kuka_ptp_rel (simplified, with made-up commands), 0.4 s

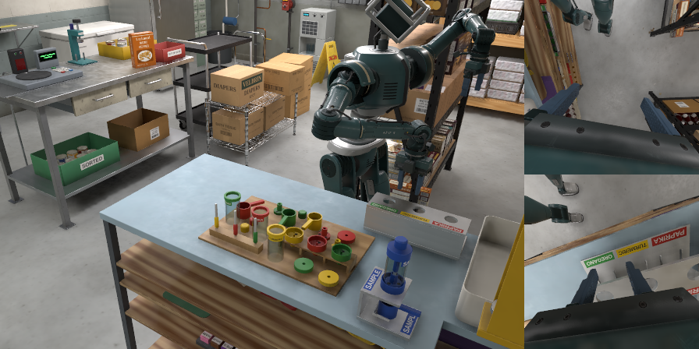R joints 73 65 -82 119 79 -86 134, 390 -276 128, 2 -1 -100, 99 17 1, 50. L joints -14 124 40 129 -51 85 -126, 304 246 351, 0 0 -100, -1 100 0, 110. Torso joints 483. Base. Camera 1022 -1518 861, -66 59 -47, 66 75 1

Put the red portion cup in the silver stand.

R: PTP_REL {A1 -3.34, A2 20.38, A3 0.91, A4 10.52, A5 1.38, A6 5.11, A7 -5.22}
